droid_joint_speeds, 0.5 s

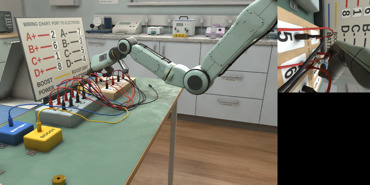R joints 11 29 86 -5 -58 -53, 810 -186 788, 34 -63 -69, 89 45 3, 8, tips 23 37 129, 24 76 130, 8 52 90, -13 48 80. Torso joints 463. Base. Camera 235 881 1084, 31 -90 -30, -94 -33 1

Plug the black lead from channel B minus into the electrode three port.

[0.00, -0.03, -0.03, 0.01, 0.09, -0.02, 0.93, 0.000, 0.000, 0.000, 0.000, 0.000, 0.000, 0.000, 0.000, 0.000, 0.000, 0.000, 0.000, 0.000, 0.000, 0.000, 0.000]
